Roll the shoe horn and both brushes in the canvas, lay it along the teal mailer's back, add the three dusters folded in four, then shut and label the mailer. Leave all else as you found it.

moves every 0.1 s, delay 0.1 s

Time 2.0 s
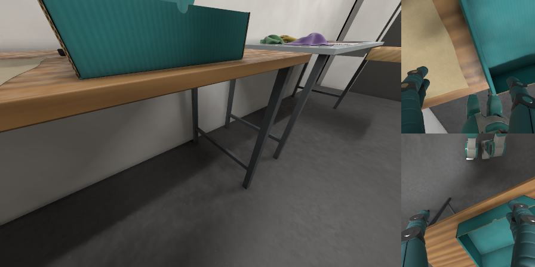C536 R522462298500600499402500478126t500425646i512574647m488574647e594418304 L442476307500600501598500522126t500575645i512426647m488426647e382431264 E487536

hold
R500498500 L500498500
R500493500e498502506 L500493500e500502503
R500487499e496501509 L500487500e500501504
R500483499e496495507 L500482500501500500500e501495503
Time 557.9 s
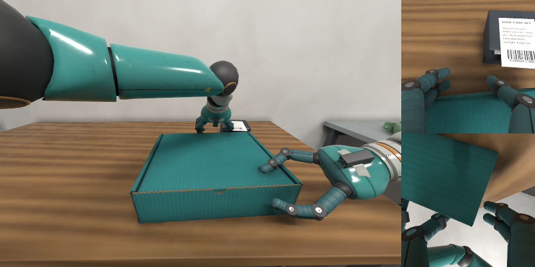C523 R538549298413547515505540408052t500464646i512533647m488533647e633483244 L512547366500579562600505493060t500540646i512462647m488463647e454494284 E500524

R491503494 L492501494t500498500
R491502494t500504500 L493502494
R492503494 L493502494
R492503494 L492501494
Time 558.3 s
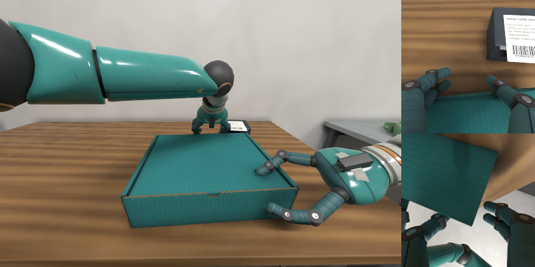C523 R535549296413547516505540408052t500464646i512533647m488533647e632483244 L509547364500579562600505493059t500539646i512462647m488463647e449496284 E500524

R492503494t500504499 L492501494t500499499
R492503494 L493502494
R492503494 L493502495
R493503495 L494501495
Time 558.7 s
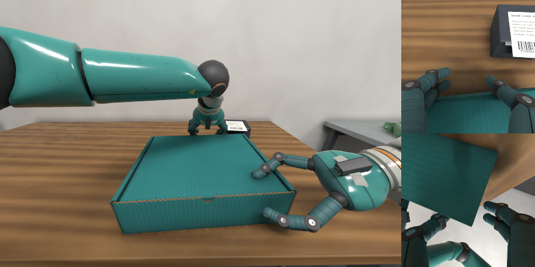C523 R532549294413547516505540408052t500465645i512533647m488533647e632483245 L506547362500579562600505493058t500538645i512462647m488463647e445496284 E500524

R494503496t500505500 L495501496
hold
Lt500501500
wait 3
Rt500505500
hold
hold
R499497497 L499496500t500495501i500505500m500505500
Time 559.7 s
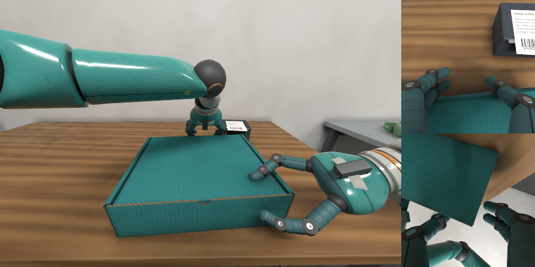C523 R531549293413547516505540409051t500465645i512533647m488533647e632483245 L505547361500579562600505494059t500539645i512462647m488463647e443497284 E500524

R501491496 L498491501
R506483498501500499500 L497484501t500495500i500505500m500505500
R512478500503501499500t500499500 L495480499499500499500t500495500i500505500m500505500
R521475501505502498500t500497500 L491479494498500498500t500494500i500506500m500505500
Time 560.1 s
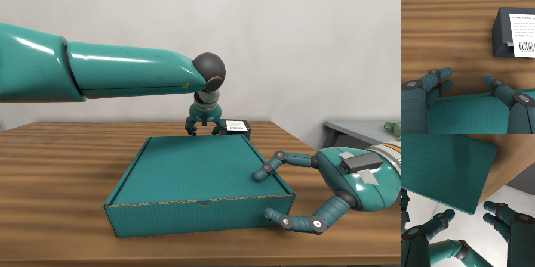C523 R532547291414548517504541409047t500469645i512533647m488533647e633480239 L505545360501579561600505492050t500534646i512467647m488467647e440497285 E500524

R527475502506502497500t500496500 L488480490497500498500t500495500i500506500m500505500
R525481503507502497500 L485484488497500498500t500495500i500506500m500505500
R521488505509503496500 L485487488497500497500t500494500i500506500m500505500
R517492510510504496500 L484491489497500497500i500506500m500505500
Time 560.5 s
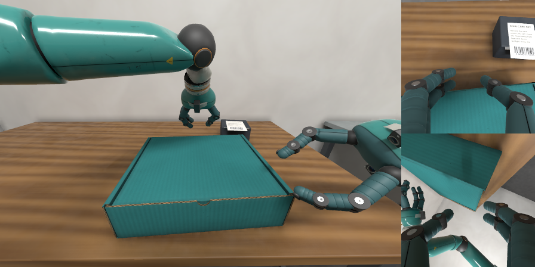C523 R543534294417550524504550413050t500466645i512533647m488533647e638468233 L499533356503581559600502493038t500528646i512473647m488473647e431491285 E500524

R514494514511504496500 L484491490496500497500t500494500i500506500m500505500
R512496518512504495500 L485492489496500497500t500494500i500506500m500505500
R511496521512504495500 L485493489496501497500t500494500i500506500m500505500
R510497524511504495500 L484495489496501497500t500494500i500506500m500505500
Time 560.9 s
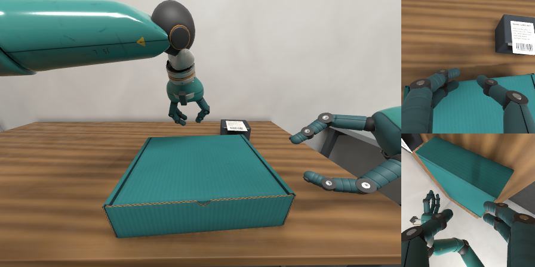C523 R549535299423550539502564423051t500466645i512533647m488533647e638470228 L493532350508584554600496491024t500521646i512480647m488478647e422493283 E500524

R509498527511504495500 L483495489496500496500t500494500i500506500m500505500
R507498528511504496500 L483495489496500496500t500494500i500506500m500505500e481504492
R505498528511504496500 L483496488496500497500t500494500i500506500m500505500
R504499528511504495500 L483497487496500497500t500494500i500506500m500505500
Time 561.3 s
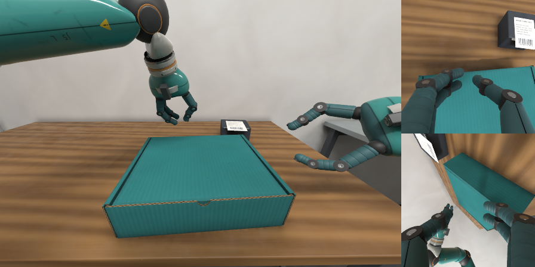C523 R553530313428548550504576435051t500466645i512533647m488533647e638469234 L485527346512586549599490492011t500514646i512487647m488484647e413491280 E500524

R503501529512504495500 L482498486496500496500t500494500i500506500m500505500
R501503528511504495500 L481498486495500496500t500494500i500506500m500505500
R501504529511504496500 L481499485495500495500m500505500
R502506531512504496500 L480498484495500495500m500506500
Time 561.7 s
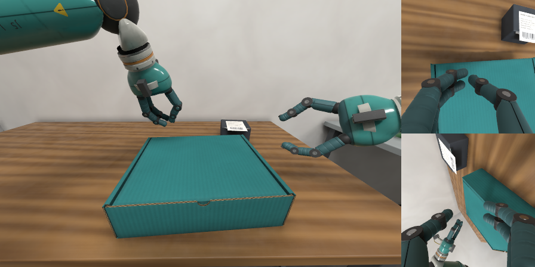C523 R554531324434544561507584447051t500466645i512533647m488533647e636472238 L478526340516588545599485493000t500508646i512493647m488489647e406491277 E500524

R501509532511505495500 L480499483494501495500m500506500
R500509534511505495500 L479499482494501495500t500496498i500504498m500502499
R500511535511504495500 L479499482494500495500t500492496i500507497m500505497
R501513533510504496500 L480500483495500495500t500488494i500510495m500507496
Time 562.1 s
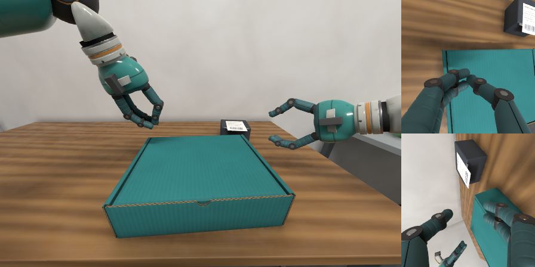C523 R555535341442536573511592464051t500466645i512533647m488533647e630483248 L468525332525590537597476494000t500505645i512495647m488494647e393492268 E500524

R501511528509504497500 L483500485496500496500t500482489i500515492m500513493
R500509521507503497500 L488500489496500497500t500488494i500511495m500508496
R500506515505502498500 L492500492t500495498i500506498m500503499
R501504508 L495500496t500500501i500501500m500499501
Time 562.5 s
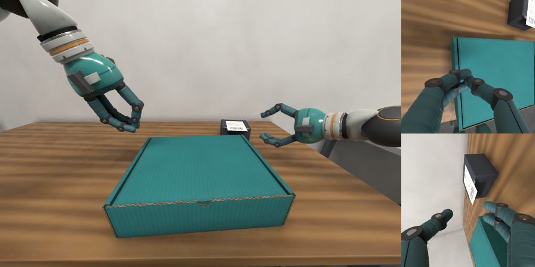C523 R555539353446529579515596475051t500466645i512533647m488533647e626493251 L461525326530590531595470496000t500502644i512497646m488496645e387491263 E500524

Lt500501500m500499501
Li500501499m500499500
Lt500500499i500501499m500499500
Lt500499499m500500499
Rt500503500i500496500m500496500
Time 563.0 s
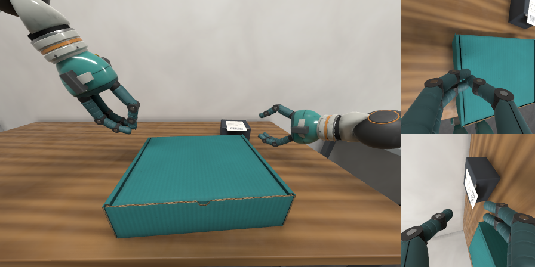C523 R555539354447528580515596476051t500466645i512533647m488533647e625494251 L460525325530590531595470496000t500504644i512496646m488494646e386491262 E500524

R498502501501501500500t500512500i500488500m500488500e498506500 Lm500501500
R496504502t500504500i500498500m500498500
R494508504502502501500t500509498i500493498m500492498
R493509505504503502500t500504500i500495500m500495500 L500500500
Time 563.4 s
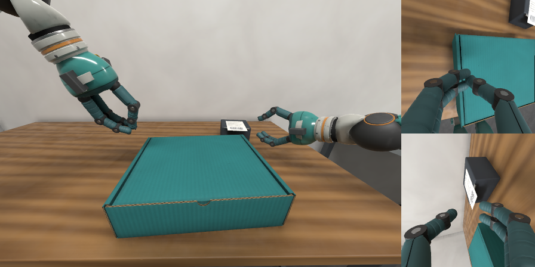C523 R554541355448526581514596478037t500473645i512527647m488527647e624497252 L460525325530590531595470496000t500504644i512496646m488495646e386491262 E500524

R492511505504503502500t500508499i500493499m500493499
R492510506504504502500t500500501i500499501m500499501
R492510506504504502500t500503499i500497499m500497499
R492509506504504502500t500511496i500491497m500490497
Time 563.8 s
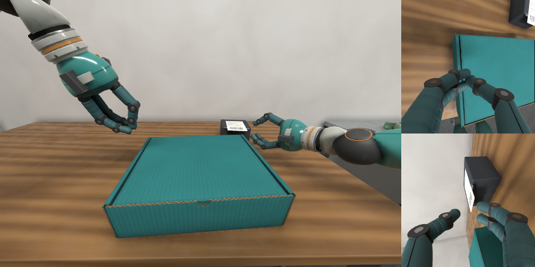C523 R550545358452519585510598483028t500478645i512522646m488522646e618508251 L460525325530590531595470496000t500504644i512496646m488495646e386491262 E500524

R491510507503503502500t500502500i500498500m500498500
R491508507503503502500t500507499i500495499m500495499
R491509507503504501500t500493503i500504502m500505502
R491508508503504501500t500495502
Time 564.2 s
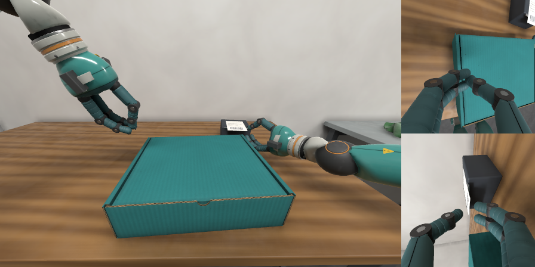C523 R547548361455515588507599487016t500484644i512518645m488517645e613514251 L460525325530590531595470496000t500504644i512496646m488495646e386491262 E500524

R492507507503503501500
R495506505502502501500
R497503503
hold
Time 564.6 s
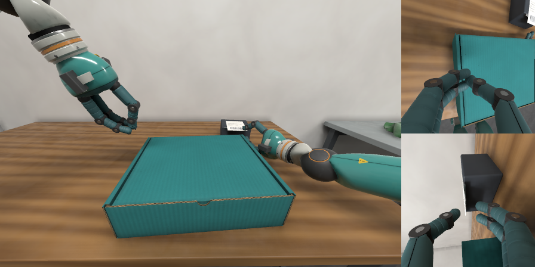C523 R544551364459511590505599490025t500478646i512521647m488521647e607521252 L460525325530590531595470496000t500504644i512496646m488495646e386491262 E500524

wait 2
R500500501
R499500503500499501500
R498499505501499501500
R498499506501499500500
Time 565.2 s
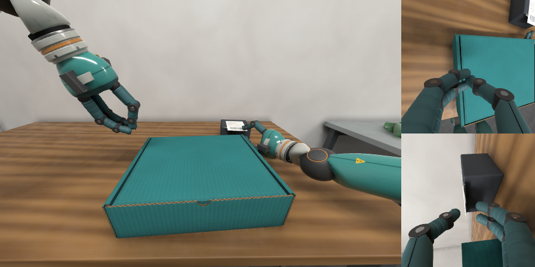C523 R543551365458510590504599491026t500478646i512521647m488521647e605522253 L460525325530590531595470496000t500504644i512496646m488495646e386491262 E500524

R499499506501499500500
R499500505e494505500
R499501505500499501500e494505501
R499500505e496501503
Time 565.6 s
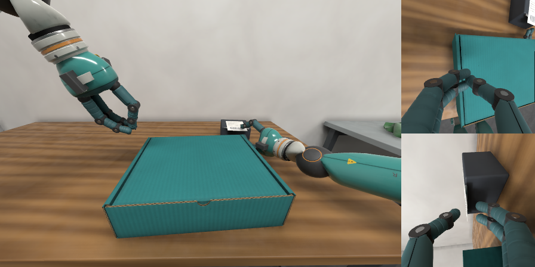C523 R543551367457509590504600492026t500478646i512521647m488521647e603523253 L460525325530590531595470496000t500504644i512496646m488495646e386491262 E500524

R499499506501499500500e496497505
R498500505501498500500e496496506
R498500505e497496506 Li500502500
R498500505500499501500e498495508
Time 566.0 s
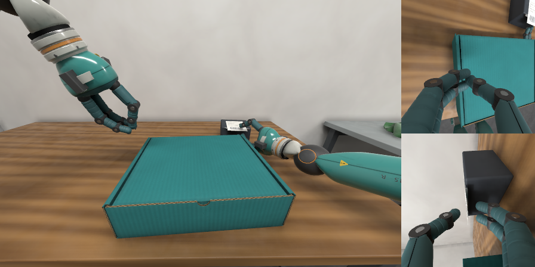C523 R542551369455508589504600493026t500478646i512521647m488521647e601522256 L460525325530590531595470496000t500504644i512496646m488495646e386491262 E500524

R498499505501499501500
Lt500498500i500502499
hold
hold
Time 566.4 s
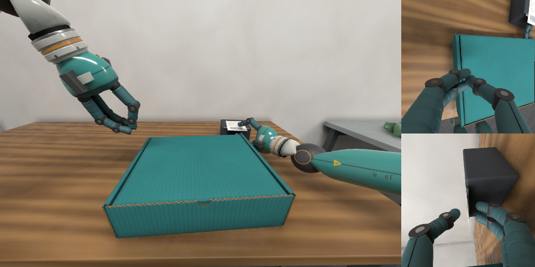C523 R542550371454507588503600494026t500478646i512521647m488521647e601520258 L460525325530590531595470496000t500504645i512496647m488495646e386491262 E500524

Lt500499499
Li500501499
hold
Li500502499
Rt500505500i500496500m500496500
Ri500495500m500495500
Rt500505500m500495500
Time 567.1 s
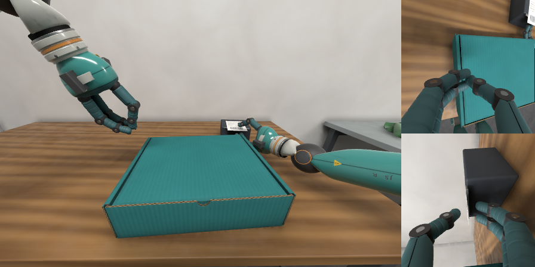C523 R542550371454507588503600494020t500481646i512518647m488519647e601520258 L460525325530590531595470496000t500504644i512496646m488495646e386491262 E500524

Rt500505500i500495500m500495500
Rt500505500i500495500m500495500
Rt500505500i500495500m500495500
Rt500505500i500495500m500495500
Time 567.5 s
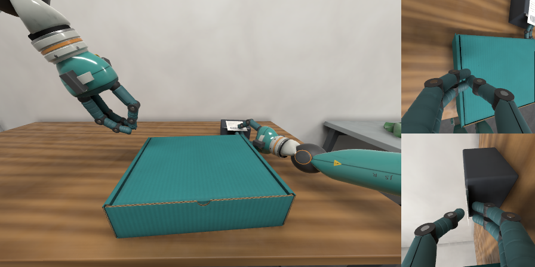C523 R542550371454507588503600494009t500487646i512513647m488513647e601520258 L460525325530590531595470496000t500504644i512496646m488495646e386491262 E500524

Rt500505500i500495500m500495500
Rt500505500i500495500m500494500
Rt500505500i500495500m500494500
Rt500501500i500499500m500499500
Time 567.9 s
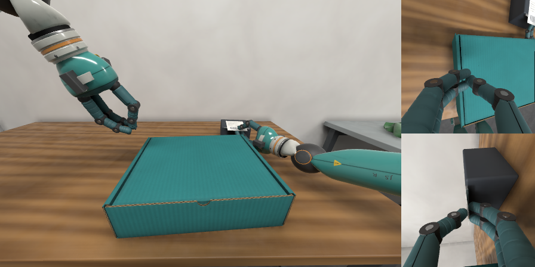C523 R542550371454507588503600494000t500492646i512508647m488508647e601520258 L460525325530590531595470496000t500504644i512496646m488495646e386491262 E500524

Rt500504497i500498498m500497498
Rt500509495i500495497m500494496
Rt500513493i500492496m500490495
Rt500511494
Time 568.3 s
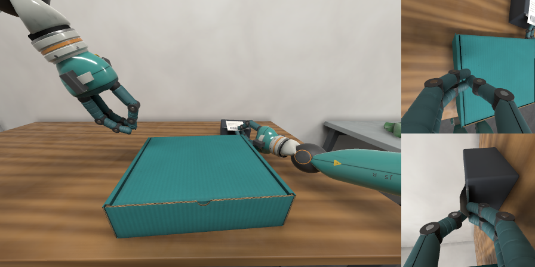C523 R542550371454507589503600494000t500493645i512505645m488508646e601520258 L460525325530590531595470496000t500504644i512496646m488495646e386491262 E500524

R501501500499500500500t500511495
R501500500496500500500
R498498500493499501500e496512491
R494495500492498501500
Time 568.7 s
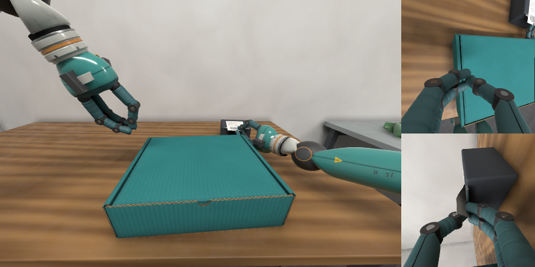C523 R541550371453512588502599488000t500493645i512504645m488507646e600522256 L460525325530590531595470496000t500504644i512496646m488495646e386491262 E500524

R498496500491499501500
R501497500488501501500
R499500500503500500500i500494497e508492505 L499500500
Re521481510
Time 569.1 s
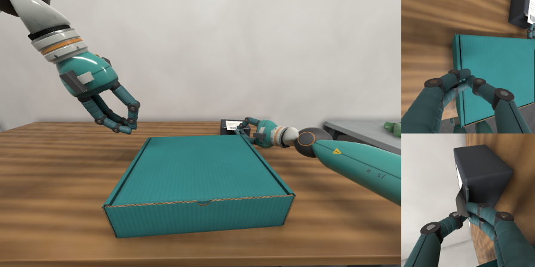C523 R540549371452519585502598479000t500494644i512505645m488508647e594530252 L460525325530590531595470496000t500504644i512496646m488495646e386491262 E500524

hold
Ri500492496
hold
hold
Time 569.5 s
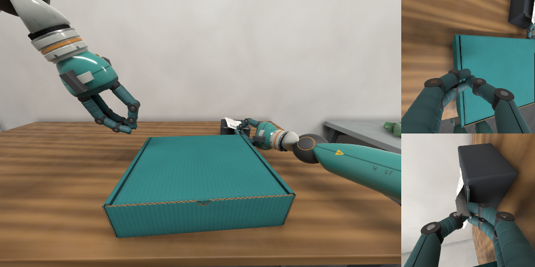C523 R541553370453515587502599484000t500495644i512505645m488506646e596530251 L460528325530590531595470494000t500504644i512496646m488495646e386495263 E500524

R501498500
R501495499e495506495
R501491499t500509496i500490495e493509493
R502487499e494509493
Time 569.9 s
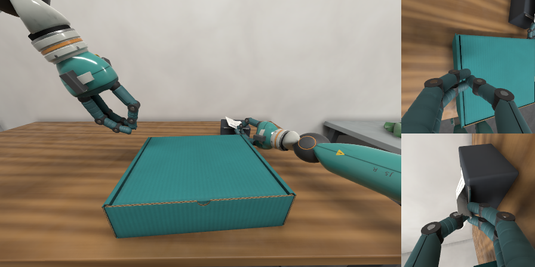C523 R542551369453516587502599483000t500496644i512509647m488505646e594533249 L461528325530590531595470494000t500504644i512496646m488495646e386494263 E500524

R502484498t500506497i500483492m500494497e495508494
R502480497e495506494
R501478496t500507496i500482493m500493497e496505495
R500477494e497505495
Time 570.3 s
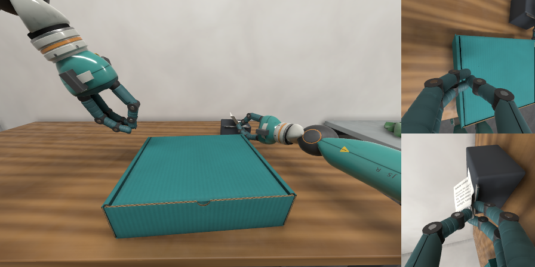C523 R543543368453515587501599484000t500499643i512508647m488501644e592535247 L461527324530590531595470494000t500504644i512496646m488495646e386494262 E500524

R499487493m500496499
R500488495
R500488494t500507497 Li500501499
R500489493
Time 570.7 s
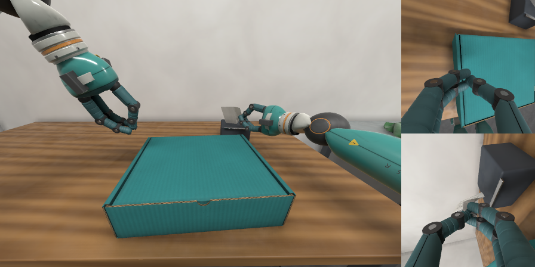C523 R542538366453515587502599484000t500498643i512507646m488502644e591537245 L461528325530590531595470494000t500504644i512496646m488495646e386495263 E500524

R499489493
R499489494
R500492495
R501495496
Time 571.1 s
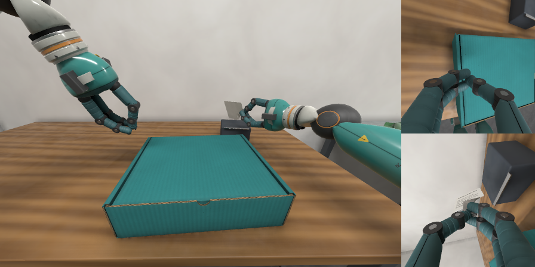C523 R542533363453515587502599484000t500498643i512506646m488502645e591539243 L461528325530590531595470494000t500504644i512496646m488495646e386495263 E500524

R500497498
hold
hold
hold
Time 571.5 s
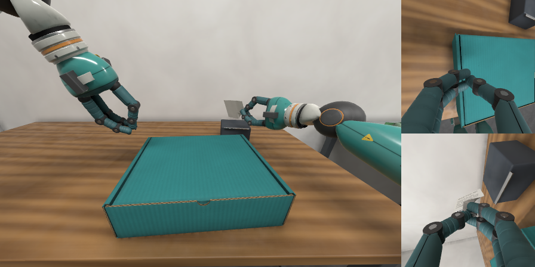C523 R542532363453515587502599484000t500498643i512506646m488502645e591539243 L461528325530590531595470494000t500504644i512496646m488495646e386495263 E500524

R500499498501499499500
R500498496502497498500
R500496495504495497500 Li500502500
R499494493506493496500
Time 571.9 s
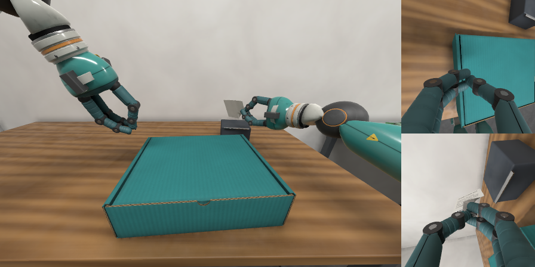C523 R542531361450514586505599487000t500498643i512506646m488502645e595538243 L461528325530590531595470494000t500504644i512496646m488495646e386495263 E500524

R498493491507492495500
R498493490507491494500
R498494490507491494500
R498495490508491494500
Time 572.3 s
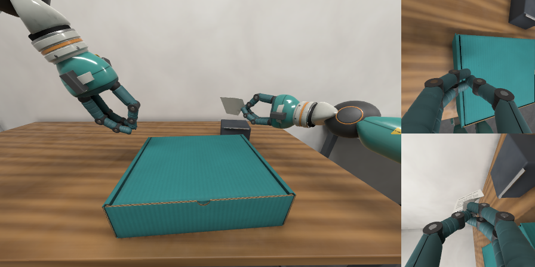C523 R541529357442510580514599497000t500498643i512506646m488502645e604531243 L461528325530590531595470494000t500504644i512496647m488495646e386495263 E500524

R497496490508491494500
R497498489507491494500
R496499489507490495500
R496499489508490494500
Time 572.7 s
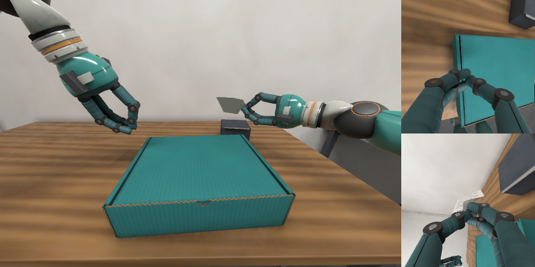C523 R539527352430507571522597512000t500498643i512506646m488502645e607529242 L460528324530590531595470494000t500504644i512496647m488495646e386495263 E500524

R496500489508491494500
R495500490508491494500
R494500490508490494500
R494500490508490494500
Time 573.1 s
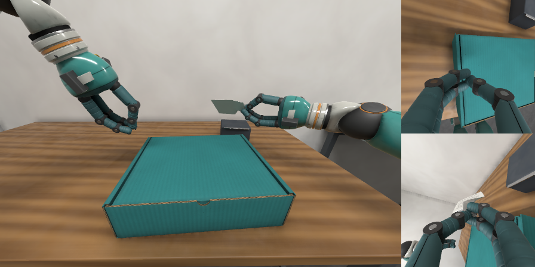C523 R537527347421506561528592528000t500498643i512506646m488502645e604532241 L461528325530590531595470494000t500504644i512496647m488495646e386495263 E500524

R494500490508491494500
R493500490507491494500
R492500490507491494500
R492500490508491495500
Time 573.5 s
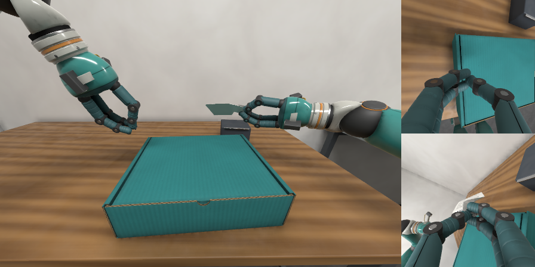C523 R533527342414507550531585542000t500498643i512506646m488502645e603533242 L461528325530590531595470494000t500504644i512496647m488495646e386495263 E500524

R492501490508491494500
R492500490507491494500
R492500489507490494500
R492501489508490494500
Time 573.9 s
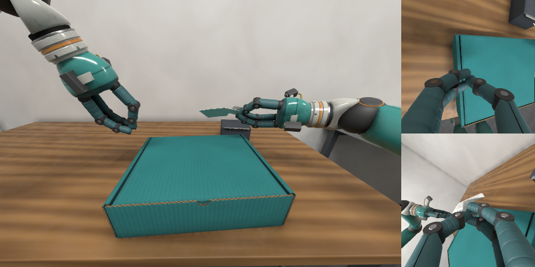C523 R530527337408510538531577556000t500498643i512506646m488502645e602532244 L461528325530590531595470494000t500504644i512496647m488495646e386495263 E500524

R492500490508491494500
R491500490507491494500
R491501490507491494500
R491501491508491494500
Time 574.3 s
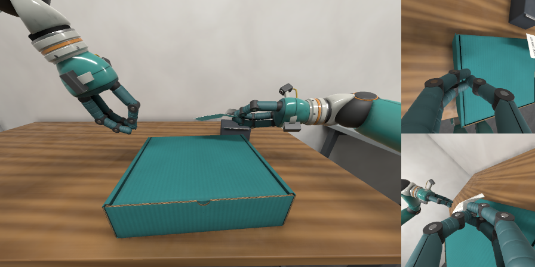C523 R526527333405514528529568567000t500498643i512506646m488502645e602530246 L461528325530590531595470494000t500504644i512496647m488495646e386495263 E500524

R491501491508491494500
R491502490507491494500
R491504490507491495500
R491505490507491495500
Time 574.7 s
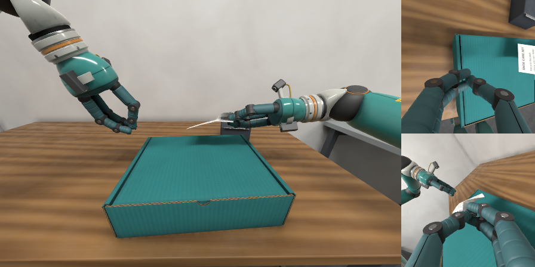C523 R522529328403520515524556579000t500498643i512506646m488502645e601528250 L461528325530590531595470494000t500504644i512496647m488495646e386495263 E500524

R490505490508490494500
R489505490508490494500
R489507490507491494500
R490507491507491494500
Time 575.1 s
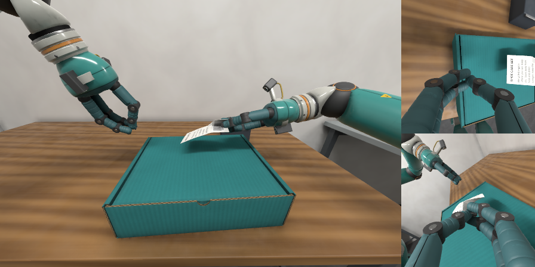C523 R517532323404528504516544588000t500498643i512506646m488502645e599527253 L461528325530590531595470494000t500504644i512496647m488495646e386495263 E500524

R490506491507492495500
R492506493506493495500
R494505494504495496500
R496503496503496498500
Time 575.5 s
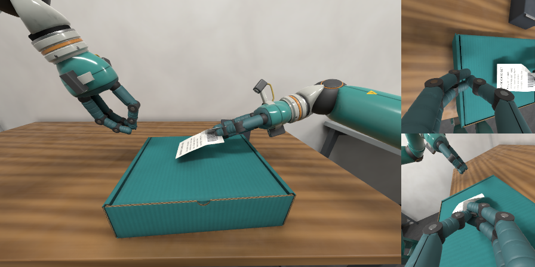C523 R514534320406535497510536593000t500498643i512506646m488502645e598526255 L461528325530590531595470494000t500504644i512496647m488495646e386495263 E500524

R498502498
hold
R500500500
hold
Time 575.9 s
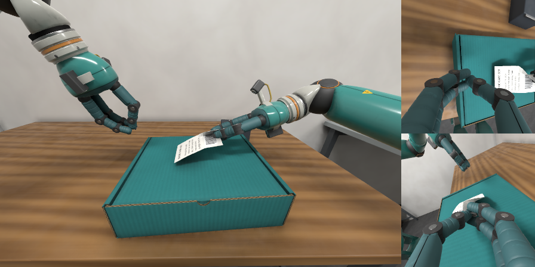C523 R513535319407536495508534594000t500498643i512506646m488502645e597525256 L461528325530590531595470494000t500504644i512496647m488495646e386495263 E500524

L501500500
L504500499499500500500
R500501500 L507500499498500501500
R500502500 L512501499497500501500
R500503500 L516502498496499502500
